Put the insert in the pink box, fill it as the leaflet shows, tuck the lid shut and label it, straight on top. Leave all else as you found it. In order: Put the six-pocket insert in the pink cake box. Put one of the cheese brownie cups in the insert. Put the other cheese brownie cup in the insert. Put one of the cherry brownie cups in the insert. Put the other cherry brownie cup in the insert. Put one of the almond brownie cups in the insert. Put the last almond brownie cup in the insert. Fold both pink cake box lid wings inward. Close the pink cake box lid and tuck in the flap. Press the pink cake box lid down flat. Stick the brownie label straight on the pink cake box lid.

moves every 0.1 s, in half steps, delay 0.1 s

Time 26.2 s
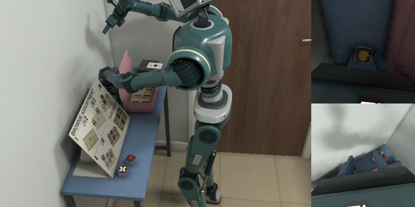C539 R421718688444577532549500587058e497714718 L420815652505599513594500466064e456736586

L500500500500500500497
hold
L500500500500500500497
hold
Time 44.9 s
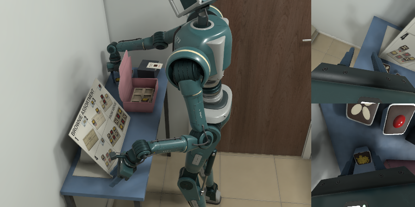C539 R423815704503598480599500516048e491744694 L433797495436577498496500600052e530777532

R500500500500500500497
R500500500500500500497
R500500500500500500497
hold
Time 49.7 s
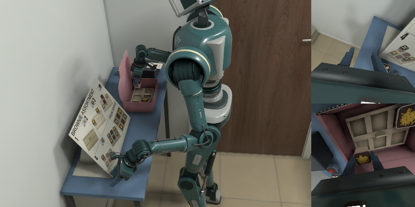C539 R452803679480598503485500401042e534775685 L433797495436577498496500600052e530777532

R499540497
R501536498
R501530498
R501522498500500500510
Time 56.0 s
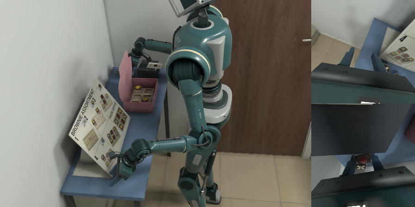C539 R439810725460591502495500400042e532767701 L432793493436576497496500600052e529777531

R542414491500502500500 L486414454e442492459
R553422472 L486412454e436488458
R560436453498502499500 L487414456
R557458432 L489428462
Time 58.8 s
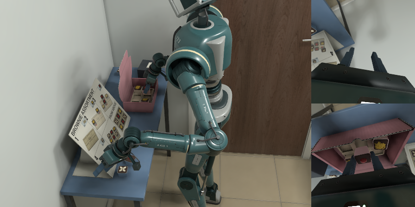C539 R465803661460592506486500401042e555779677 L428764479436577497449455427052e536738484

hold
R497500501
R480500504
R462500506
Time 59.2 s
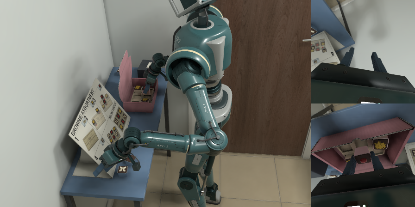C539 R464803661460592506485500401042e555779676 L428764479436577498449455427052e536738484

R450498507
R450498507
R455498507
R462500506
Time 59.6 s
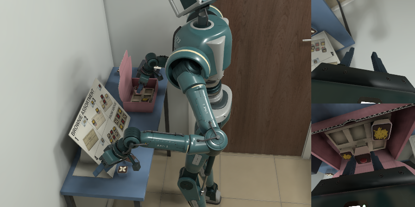C539 R455803662460592506485500401042e546779676 L428765479436577498449455427052e536738484

R479500503
hold
hold
R501518498502496501500
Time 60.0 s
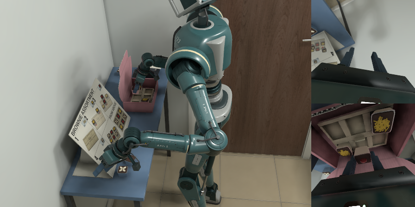C539 R450803663460592506485500401042e541779676 L428764479436577498449455427052e536738484

R501536498502494501500
R500542500
R500536500
R502528501
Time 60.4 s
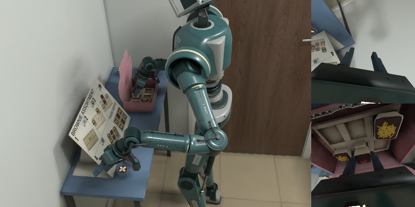C539 R450810663460591505487500401042e543779676 L428764479436577498449455427052e536738484

R502520501500500500510
R500512500
hold
hold
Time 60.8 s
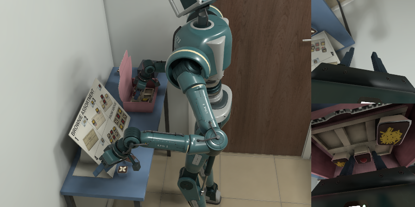C539 R450814663460591505487500401052e545779676 L428764479436577498449455427052e536738484

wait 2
R500478500
R501456498
R505446494
R515452483500500500503
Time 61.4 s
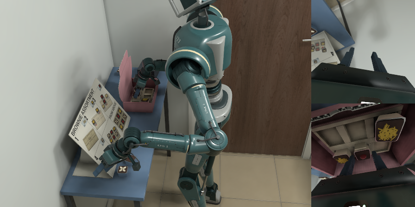C539 R451809663460591505488500401052e544779676 L428764479436577498449455427052e536738484

R531470464498502499500
R543488447
R545498442500502500500
R544504445
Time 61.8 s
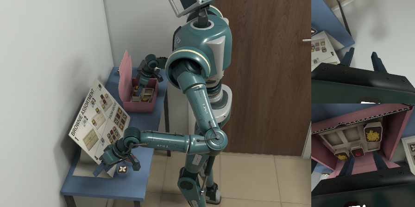C539 R455803657460592505487500401055e546780673 L428764479436577498449455427052e536738484

R532514460
R517524477
R507532490 L500500500
R504534497
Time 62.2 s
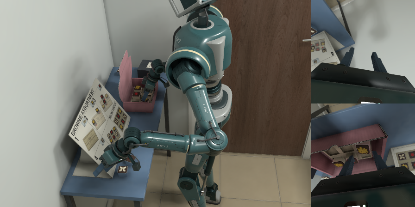C539 R463805647460591506486500401055e552780669 L428764478436577498449455427052e536738484

R500534500
R500532500
R500518500
R500506500
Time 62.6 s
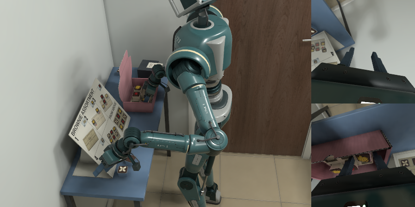C539 R464813646460592506486500401055e554780669 L428764478436577498449455427052e536738484

hold
R500500500500500500497
hold
hold
R500500500500500500497
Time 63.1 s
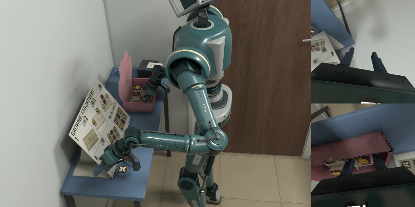C539 R464814647460592506486500401052e555780669 L428765478436577498449455427052e536738484

hold
R500500500500500500497
hold
R500500500500500500497
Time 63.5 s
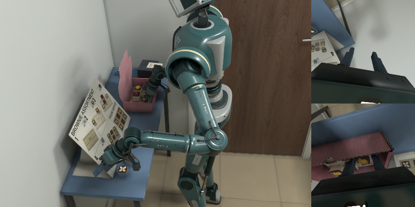C539 R464814647460592506486500401046e555780669 L428765478436577498449455427052e536738484

hold
R500500500500500500497
hold
R500500500500500500497
R500500500500500500497
R500500500500500500497
R500500500500500500497
hold
R500500500500500500497
hold
R500498504
R501498507504500500500
R499500506512500499497
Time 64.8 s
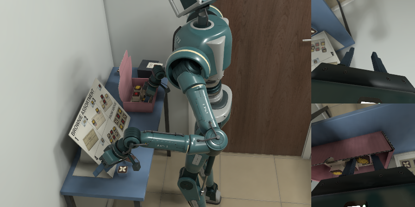C539 R464813647460592506486500401044e555780669 L428765478436577498449455427052e536738484

R499502502516502499497
R498502499516502499497e483500499
R500500500514500498516
R500500500
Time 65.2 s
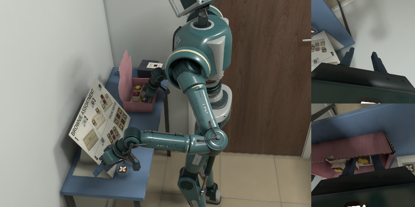C539 R464814647461591515486510402044e552780669 L428764478436577498449455427052e536738484

hold
hold
R500498500
R501484498e491500505
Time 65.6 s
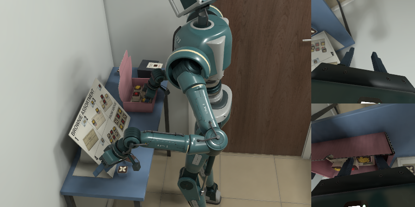C539 R464814647462591518486514402060e551780669 L428765478436577498449455427052e536737484

R500468496497500501500
R499460497490500502500
R500460500484500501500
R501466503482500500500
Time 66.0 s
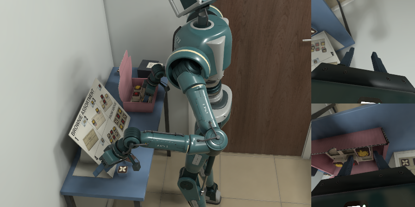C539 R464807647461591514486509401060e550780669 L428765478436577498449455427052e536738484

R501474503486500502500
R500484500493500501500
hold
hold
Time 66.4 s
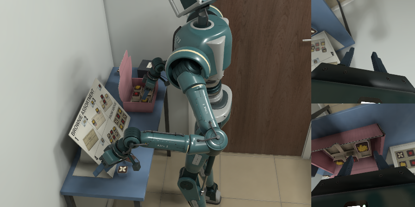C539 R464802647460592506486500401060e551780670 L428764478436577498449455427052e536738484

hold
R491492524500500496500 L508528511488500501500e508532521
R482484551500500491500 L514558522476502500500e519550535
R483484574500498491500 L518572533470504499500e525536532
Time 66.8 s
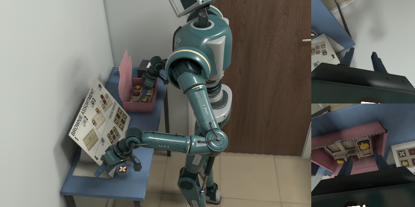C539 R462800650462592506486501401060e549780670 L429769480436576493449451429052e537740486

R486486586499498493500 L520574536467508495500e523520522
R491488593 L522570537467510491500
R497490596 L522564537467512486500
R504492595 L520556538469512485500
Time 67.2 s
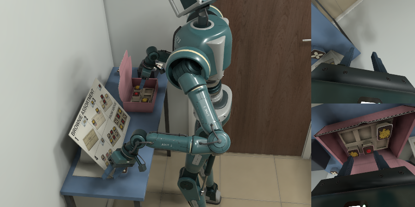C539 R460797667466594505487500401060e545779679 L433783487438576480444439444052e541746492

R511490594502500501500 L521550539470514484500
R515488594501500503500 L521544541471514482500
R519486591501500503500 L520538543471516482500
R524484589503500504500 L519534544474516481500
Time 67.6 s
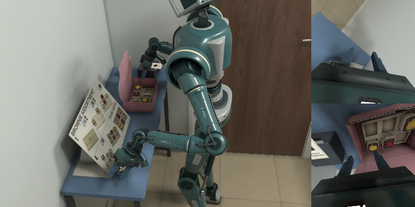C539 R462795687465593505487500401060e550775689 L437794495445577468431436465052e540748493

R527482584502500505500 L519532544474516481503
R523480568500502504500 L521528545474518479500
R515484547500502504500 L520524547474518479504
R508490526 L518520551476518480500
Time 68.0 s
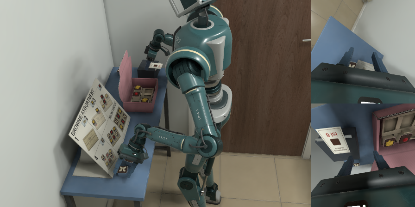C539 R467790706461592505486500401060e557771697 L442802506452577458418444491057e534750492

L519518553476518480500
L519514553477520478500
L517512552477520478503
L516508554477520478500
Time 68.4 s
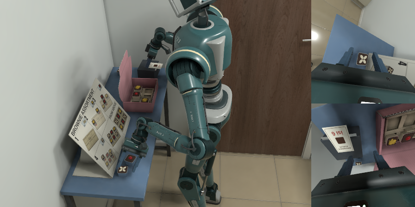C539 R468789708460592506486500401060e559770698 L446805518457576450410458512060e526755494

L517504557477520478500
L514496560480520477500
L513490561482520476504
L511480561483520474500
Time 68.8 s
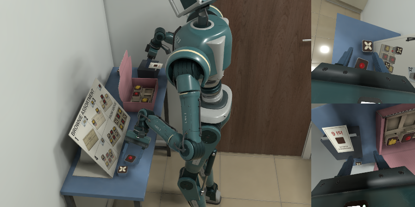C539 R468789708460592506486500401060e559770698 L449806529461574445408474530060e518762501

L506470558486518473500e486548571
L499462548491512476500e541570619
L501464531496504480500e564566641
L504478511497500488500e542534593
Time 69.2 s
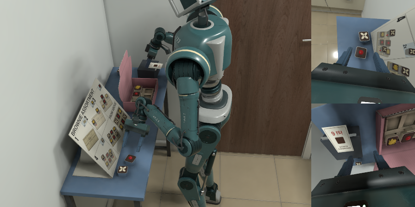C539 R468789708460592506486500401060e559770698 L451799542469576442410497543064e516773517

Le516510532
L499500497500500500500
hold
L500504500
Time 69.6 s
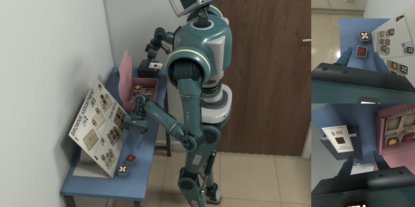C539 R468789708460592506486500401060e559770698 L451797542472577442410500543064e522777529

L496526494e522502515
L493550488e541506530
L492560485e540504532
L492558483e524500514
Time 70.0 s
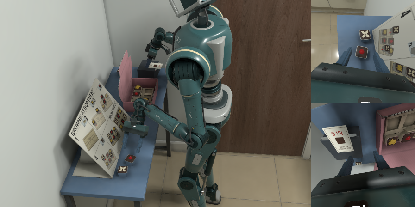C539 R468789708460592506486500401060e559770698 L450804541472577442410500543064e526778532

L492552485e512498499
L493542486
L497524492
L499508497
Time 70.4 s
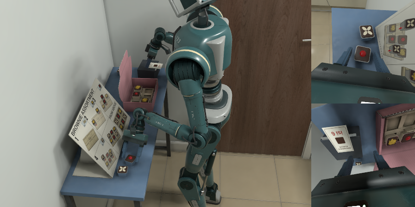C539 R468789708460592506486500401060e559770698 L448814538472577442410500543064e529777534

hold
L500500500500500500497
hold
L500500500500500500497
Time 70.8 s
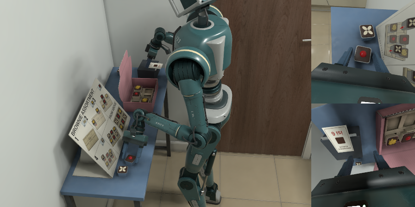C539 R468789708460592506486500401060e559770698 L448815537472577442410500543061e529777533

hold
L500498500500500500497
hold
L500500500500500500497
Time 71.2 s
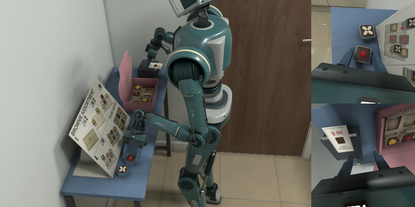C539 R468789708460592506486500401060e559770698 L448815537472577442410500543055e529777533

hold
L500500500500500500497
hold
L500500500500500500497
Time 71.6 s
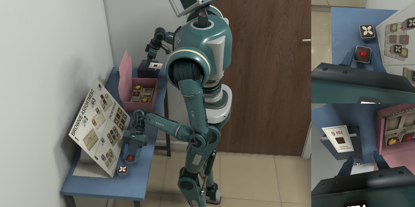C539 R468789708460592506486500401060e559770698 L448815537472577442410500543049e529777533

hold
L500500500500500500497
hold
L500500500500500500497
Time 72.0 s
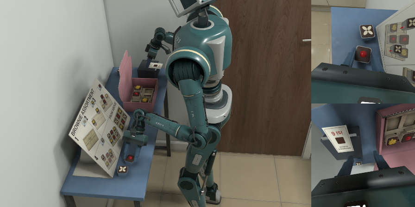C539 R468789708460592506486500401060e559770698 L448815537472577442410500543042e529777533

hold
L500500500500500500497
L500500500500500500497
L500500500500500500497
L500500500500500500497
hold
L499498502500502500497
L492486512498512499500
L484474524498522499500
L479466534498530499500
L479464541498536499500
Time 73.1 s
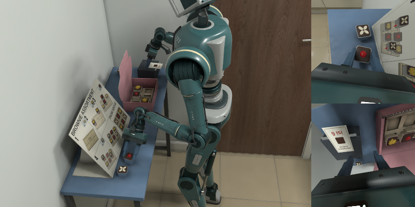C539 R468789708460592506486500401060e559770698 L447812540468576444414501551042e528777532

L480466546498538499497
L483470550498536499497
L485472555499536497500
L487474556501536498500
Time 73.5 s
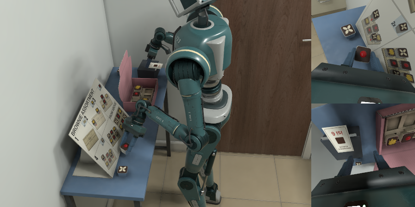C539 R468789708460592506486500401060e559770698 L442804550454576454431502572042e525777529

L491476560501536498500
L493478565499538497500
L496478569499538497500
L496478573501536498500e481504513
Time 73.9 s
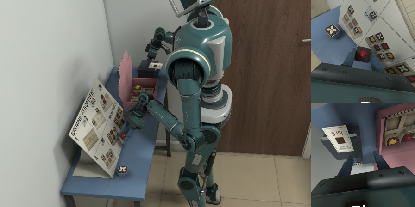C539 R468789708460592506486500401060e559770698 L440799563445577468453503588042e520777528

L499478577501536498500e479506521
L503478583501536498500
L505478588501536498500
R500500500 L507478594502536496500
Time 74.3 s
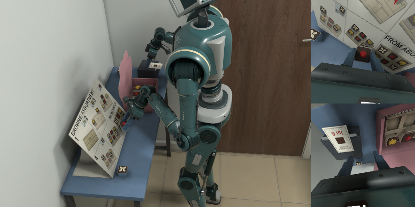C539 R468789708460592506486500401060e559770698 L440794580439577484479504598042e515778532

L508478599500536496500
L510478604499536497500e468506553
L512480605501534498500e472504560
L514480606501532498500e474500561
